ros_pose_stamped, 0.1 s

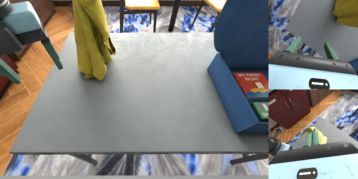R 590 106 381, 47 68 -57, 83 -56 2, 2. L 425 217 199, 0 1 -100, 49 -87 -1, 79. Base. Head 0 54. Camera 218 0 413, 58 0 -81, 0 -100 0
right_pose: {position: {x: 0.5897, y: 0.1058, z: 0.3809}, orientation: {x: -0.779, y: -0.419, z: -0.415, w: 0.212}}
right_gripper: {position: 0.0021}
left_pose: {position: {x: 0.4253, y: 0.2174, z: 0.1994}, orientation: {x: -0.967, y: -0.254, z: 0.000, w: 0.003}}
left_gripper: {position: 0.0792}
base: {forward: 0.0000, left: 0.0000, turn_left: 0.000}
head: {pan: -0.001, tilt: 0.951}

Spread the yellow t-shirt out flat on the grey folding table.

right_pose: {position: {x: 0.5751, y: 0.0900, z: 0.3544}, orientation: {x: -0.787, y: -0.431, z: -0.390, w: 0.206}}
right_gripper: {position: 0.0000}
left_pose: {position: {x: 0.4254, y: 0.2173, z: 0.1993}, orientation: {x: -0.967, y: -0.254, z: 0.000, w: 0.004}}
head: {pan: -0.001, tilt: 0.949}
